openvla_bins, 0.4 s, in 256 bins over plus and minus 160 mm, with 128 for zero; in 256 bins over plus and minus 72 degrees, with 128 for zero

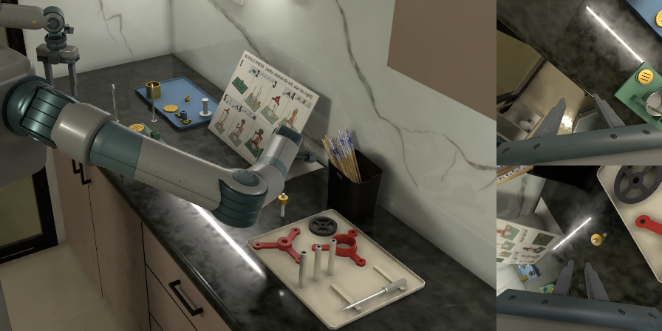R 42 40 1916, -19 38 90, -23 88 -42, 28. L -629 -248 2311, -2 85 52, 99 9 -12, 67. Base. Camera 1140, 1 -85 -52

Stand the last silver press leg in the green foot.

192 167 69 118 126 102 56 128 128 128 128 128 128 133 128 128 128
